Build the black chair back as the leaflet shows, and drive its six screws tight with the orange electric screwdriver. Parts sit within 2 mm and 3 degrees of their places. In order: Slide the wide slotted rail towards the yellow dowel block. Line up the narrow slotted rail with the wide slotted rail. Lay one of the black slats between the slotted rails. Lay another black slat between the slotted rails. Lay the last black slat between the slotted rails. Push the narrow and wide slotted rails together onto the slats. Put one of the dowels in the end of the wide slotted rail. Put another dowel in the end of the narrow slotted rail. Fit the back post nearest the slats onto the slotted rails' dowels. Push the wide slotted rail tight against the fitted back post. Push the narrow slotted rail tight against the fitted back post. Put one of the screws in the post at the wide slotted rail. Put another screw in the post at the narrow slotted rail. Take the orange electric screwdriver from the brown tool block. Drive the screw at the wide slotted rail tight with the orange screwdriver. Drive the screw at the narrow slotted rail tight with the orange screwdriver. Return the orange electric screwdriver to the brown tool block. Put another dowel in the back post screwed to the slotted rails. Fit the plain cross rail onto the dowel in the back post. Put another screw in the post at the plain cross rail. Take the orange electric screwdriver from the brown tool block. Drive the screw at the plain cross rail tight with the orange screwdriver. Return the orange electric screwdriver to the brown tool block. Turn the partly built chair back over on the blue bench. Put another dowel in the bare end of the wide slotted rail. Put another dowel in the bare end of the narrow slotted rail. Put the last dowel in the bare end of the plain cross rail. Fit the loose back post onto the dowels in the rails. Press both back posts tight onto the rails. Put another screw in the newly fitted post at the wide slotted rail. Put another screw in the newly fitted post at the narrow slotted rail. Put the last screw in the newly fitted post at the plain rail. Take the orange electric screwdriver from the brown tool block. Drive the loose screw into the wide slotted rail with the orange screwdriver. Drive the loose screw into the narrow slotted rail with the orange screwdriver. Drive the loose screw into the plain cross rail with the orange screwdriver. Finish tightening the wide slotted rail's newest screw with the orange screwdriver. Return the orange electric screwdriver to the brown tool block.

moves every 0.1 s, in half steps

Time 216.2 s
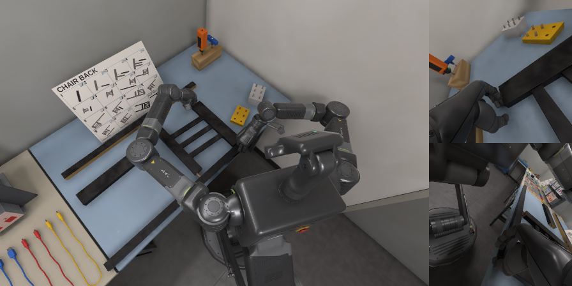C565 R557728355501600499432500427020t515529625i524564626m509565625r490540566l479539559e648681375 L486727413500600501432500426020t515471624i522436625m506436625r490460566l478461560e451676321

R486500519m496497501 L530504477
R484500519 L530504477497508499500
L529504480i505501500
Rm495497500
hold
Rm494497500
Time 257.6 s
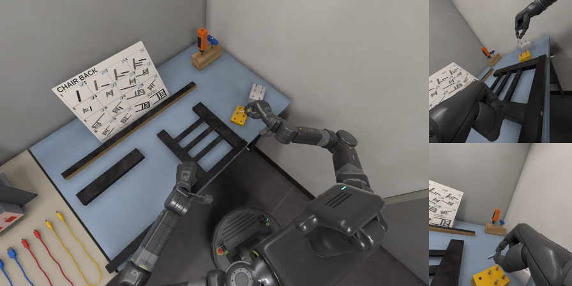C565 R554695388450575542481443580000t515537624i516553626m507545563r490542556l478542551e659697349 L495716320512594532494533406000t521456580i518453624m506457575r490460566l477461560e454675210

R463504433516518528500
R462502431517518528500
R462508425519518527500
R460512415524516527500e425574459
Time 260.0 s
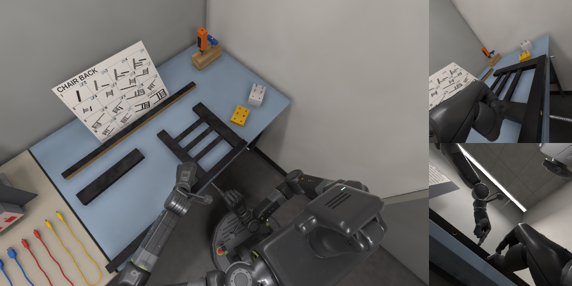C565 R525729301431501572495400496000t515537624i516553626m507545563r490542556l478542551e621737315 L495716319512594532494533406000t521456580i518453624m506457575r490460566l477461560e454675210

hold
R502498499
hold
hold
R503498501 L501498502
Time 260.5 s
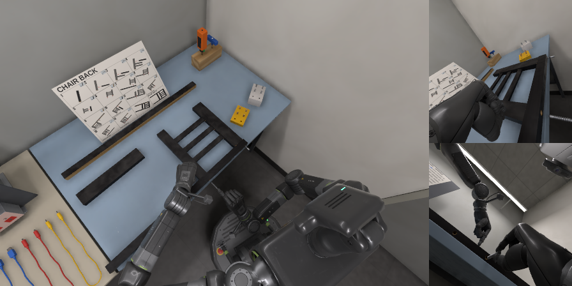C565 R525729301431501572495400496000t515537625i516554626m507545563r490543556l478542551e621737315 L495716319512594532494533406000t521456580i518453624m506457575r490460566l477461560e454675210

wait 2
L503498501
hold
R501498504503498501500 L503508501
R498498507504498505500 L503526501
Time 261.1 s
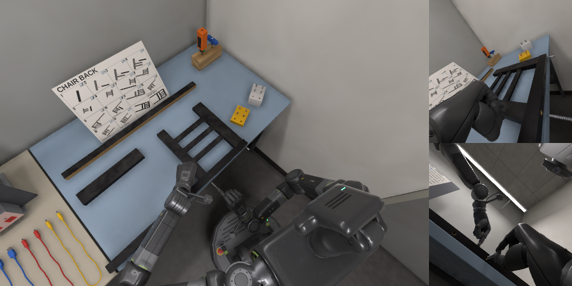C565 R526729301431500572495400495000t515537625i516554626m507545563r490543556l478542551e621737315 L495717320512594532494533406000t521456580i518453624m506457575r490460566l477461560e454676211

R496498510504498505500 L502534499
R495496509504498505500 L502530499
R496496506 L502522499
R499498503503500501500 L504520499
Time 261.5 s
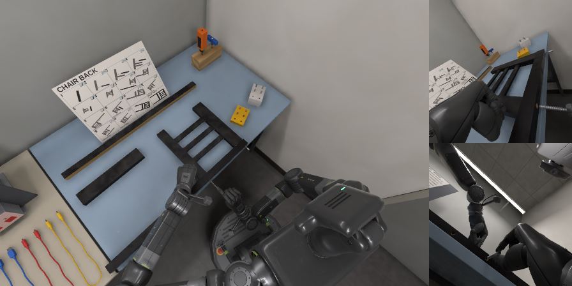C565 R524728303430496571498400492000t515537625i516554626m507545563r490543556l478542551e620736317 L495723320512594533494534406000t521456580i518453624m506457575r490460566l477461560e454678211

L504516499i499499500
hold
L502516499
Li499498501
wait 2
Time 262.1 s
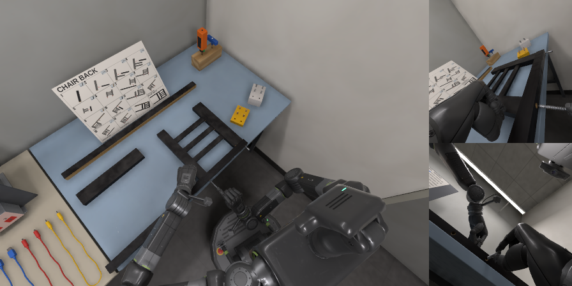C565 R524728302430495571498400491000t515537625i516554626m507545563r490543556l478542551e620736317 L495723319512593534494534406000t521456580i517452625m506457575r490460566l477461560e454679210

hold
R500498504
hold
hold
R501500504
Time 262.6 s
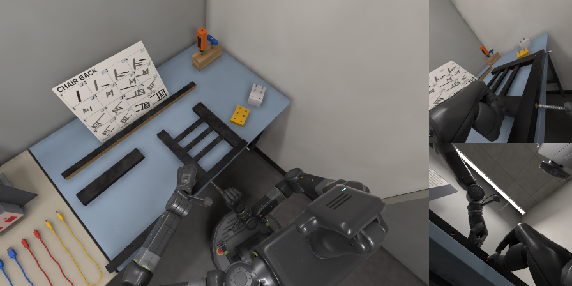C565 R524728303430495571498400492000t515537625i516554626m507545563r490543556l478542551e620736317 L495723319512593534494535406000t521456580i517452625m506457575r490460566l477461560e454679210

hold
Li500499500
R501500502
R501502502
Li499497501
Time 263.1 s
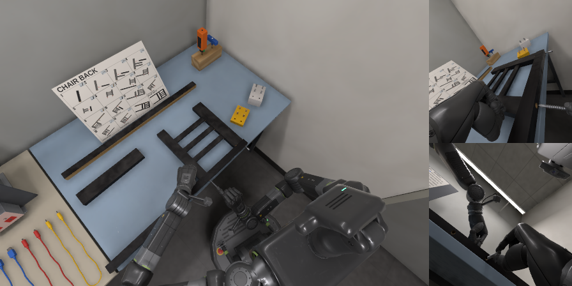C565 R524729303430495571498400491000t515537625i516554626m507545563r490543556l478542551e620736317 L495724319512593534494534406000t521456580i517453624m506457575r490460566l477461560e454679210

hold
hold
R498498501e493496503 Li500498500
hold
hold
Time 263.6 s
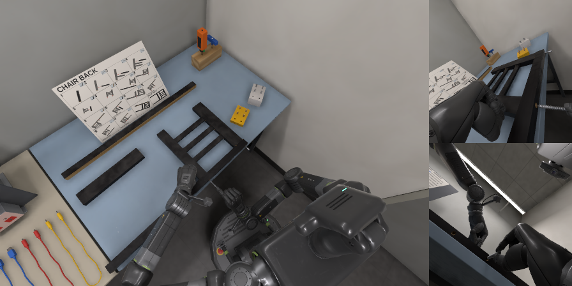C565 R524728303430495571498400491000t515537625i516554626m507545563r490543556l478542551e619735317 L495724319512593534494534406000t521456580i517452624m506457575r490460566l477461560e454679210

R501500502 Li499497501
hold
hold
Li500498500
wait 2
R501500504 Li499497501
hold
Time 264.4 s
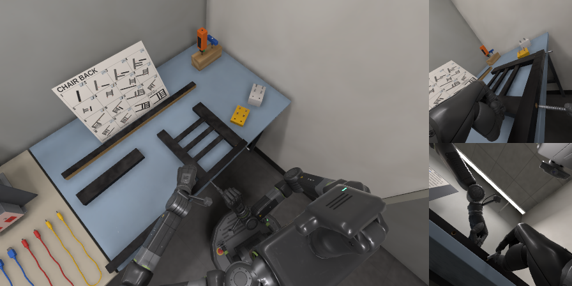C565 R524729303430495571498400492000t515537625i516554626m507545563r490543556l478542551e619736317 L495723319512593534494534406000t521456580i517452625m506457575r490460566l477461560e454679210

R501498504
Li500498500
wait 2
R501500502 Li499496501
Li499495501
hold
R499500503 Li499494501
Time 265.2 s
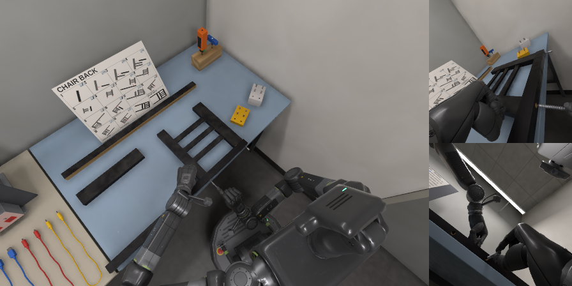C565 R524728303430495571498400491000t515537625i516554626m507545563r490543556l478542551e620735317 L495724319512593534494534406000t521456580i517452624m506457575r490460566l477461560e454679210

R498500505 Li499493501
R496500506
Li498493502
R498498505 Li498492502
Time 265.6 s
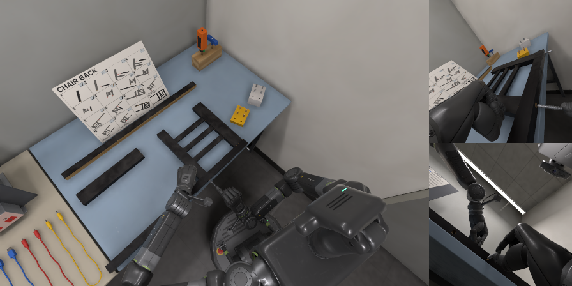C565 R524729303430495571498400491000t515537625i516554626m507545563r490543556l478542551e619735317 L495724319512593534494534406000t521456580i517451625m506457575r490460566l477461560e454679210

Li499493501
R498500505
hold
R498500505 Li499493501
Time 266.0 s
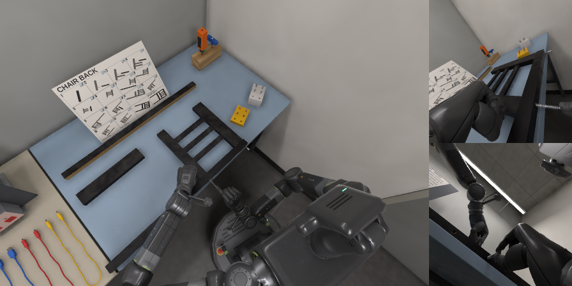C565 R523729304430495571498400491000t515537625i516554626m507545563r490543556l478542551e619735318 L495724319512593534494534406000t521456580i517451625m506457575r490460566l477461560e454679210

Li499494501
R498498505 Li499493501
hold
R498500505
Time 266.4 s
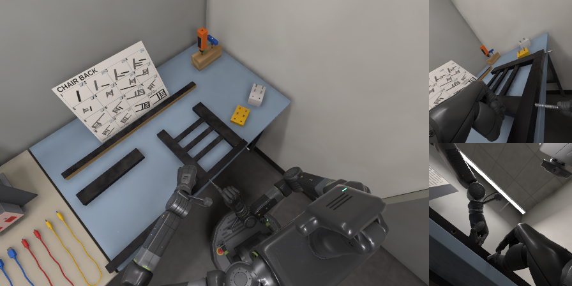C565 R523728304430495571498400491000t515537625i516554626m507545563r490543556l478542551e619735318 L495724319512593534494534406000t521456580i517451625m506457575r490460566l477461560e454679210

Li498492501
hold
hold
R495498509 Li498491502
R488498513
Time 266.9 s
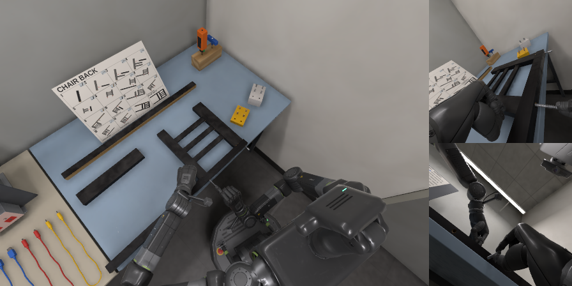C565 R522728305430495571498400491000t515537625i516554626m507545563r490543556l478542551e619735318 L495724319512594534494534406000t521456580i517451625m506457575r490460566l477461560e454679210

R487500516
R487500516
R487500516 Li498491502
R489500515
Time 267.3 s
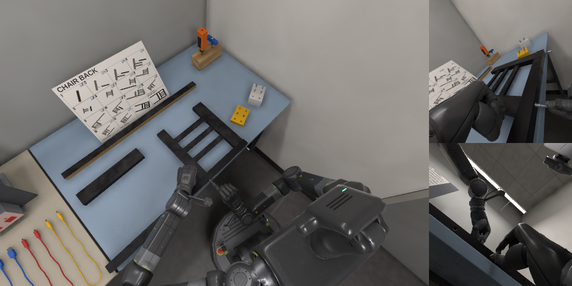C565 R519728308430495571498400491000t515537625i516554626m507545563r490543556l478542551e617734319 L495724319512594533494534406000t521456580i517451625m506457575r490460566l477461560e454678210

R493500509
Li498490502
Li498489502
hold
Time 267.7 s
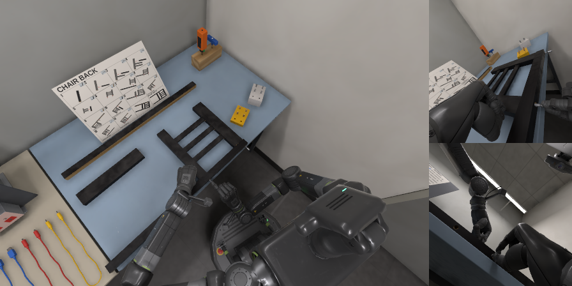C565 R518728309430495571498400491000t515537625i516554626m507545563r490543556l478542551e616734319 L495724319512594533494534406000t521456580i517450625m506457575r490460566l477461560e454678210

Rt501507498i501494498 L501514504
Rt500502499i500498499 L500504504
Rt500499500i500501500 L500494506
Rt500498500i500501500 L500476506
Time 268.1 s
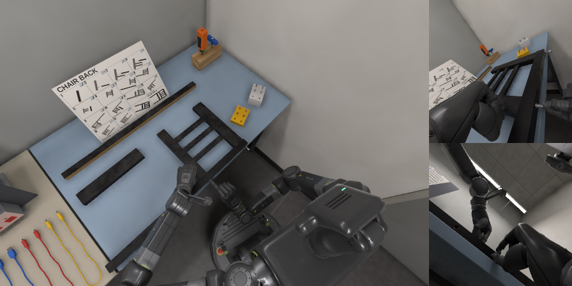C565 R518729309430495571498400492000t515536625i516555626m507545563r490543556l478542551e616734319 L495723319512594532494533406000t521456580i516446626m506457575r490460566l477461560e454678211

Rt500498500i500502500 L501462504
Rt500498500i499502500 L502460499i501504499
Rt500495500i499506500m500500502r500499501l500499501 L502466499i501507498
Rt500492500i499510500m500501504r500500503 L502480499
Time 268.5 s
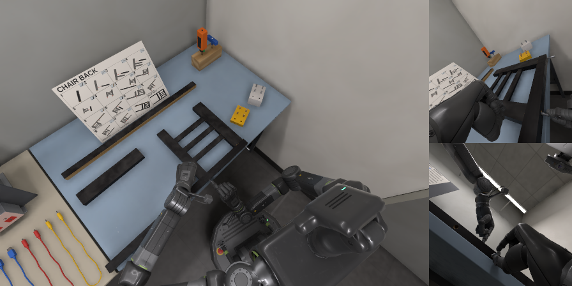C565 R518729309430495571498400491005t515532625i516559626m507545564r490543556l478541551e616734319 L495716320511594532494533406000t521456580i517452625m506457575r490460566l477461560e454676211

Rt500494500m500499504r500498506l501498505 Li500502499
Rm500498507r500499504l501499504
Rm500499504r500498506
Rm499501504r500499505l501499503 Li500498501
